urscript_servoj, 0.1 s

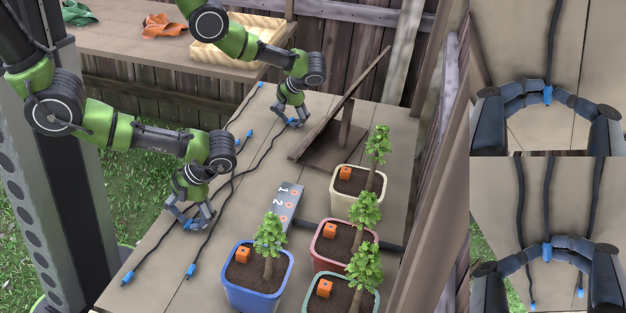R joints -40 13 57 14 -108 31, 345 14 1, 2 -12 -99, 98 19 0, 12, tips 0 -16 129, 12 13 131, -12 13 131. L joints 41 19 48 -30 -95 -35, 357 553 1, 0 12 -99, -100 2 0, 11, tips 0 15 129, 12 -13 131, -12 -13 131. Torso joints 790. Base. Camera 857 -637 831, -41 69 -60, 86 51 0
servoj([-0.6932, 0.2203, 1.0031, 0.2457, -1.8881, 0.5408]) # right
rq_move(231) # right
set_thumb([0.000, -0.016, 0.129]) # right
set_index([0.012, 0.013, 0.131]) # right
set_middle([-0.012, 0.013, 0.131]) # right
servoj([0.7202, 0.3389, 0.8325, -0.5255, -1.6559, -0.6093]) # left
rq_move(232) # left
set_thumb([0.000, 0.015, 0.129]) # left
set_index([0.012, -0.013, 0.131]) # left
set_middle([-0.012, -0.013, 0.131]) # left
set_torso([0.790])
set_base([0.000, 0.000, 0.0000])

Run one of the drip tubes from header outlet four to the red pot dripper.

servoj([-0.6933, 0.2233, 0.9934, 0.2437, -1.8809, 0.5406]) # right
rq_move(238) # right
set_thumb([0.000, -0.017, 0.129]) # right
set_index([0.012, 0.008, 0.131]) # right
set_middle([-0.012, 0.013, 0.130]) # right
servoj([0.7190, 0.3428, 0.8211, -0.5236, -1.6498, -0.6041]) # left
rq_move(240) # left
set_thumb([0.000, 0.016, 0.129]) # left
set_index([0.012, -0.008, 0.131]) # left
set_middle([-0.012, -0.013, 0.130]) # left
set_base([0.000, 0.000, -0.0002])
